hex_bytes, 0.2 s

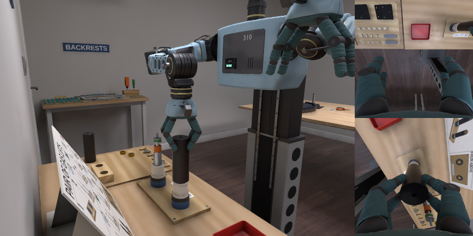R 9 216 648, -1 100 1, -98 -1 -20, 26, tips 19 -20 130, 19 22 131, -19 24 131, -19 -23 131. L 242 4 447, 0 100 0, -51 0 86, 112, tips 19 66 131, 19 -66 131, -19 -66 131, -19 66 131. Base. Camera 416, 0 21 98, 100 0 0

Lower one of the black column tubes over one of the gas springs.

7FE803860800800800E5A800800800800800800800800800800800800800800800800800800000800800800800800800800800800800800800800800800
